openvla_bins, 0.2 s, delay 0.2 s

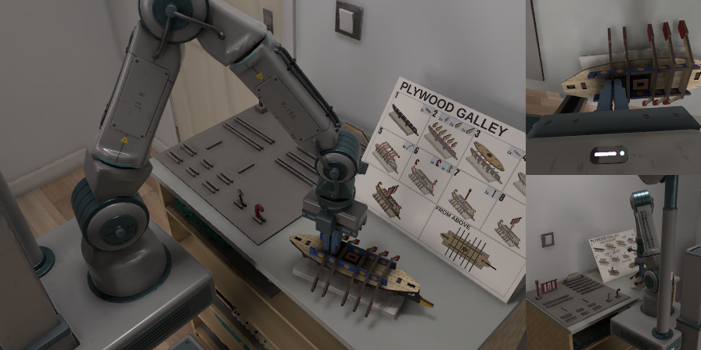R 136 139 992, 4 76 65, 84 32 -43, 3. Base. Camera 840, -5 -76 -65

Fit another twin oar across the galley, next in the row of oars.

128 128 128 128 128 128 42 128 128 128
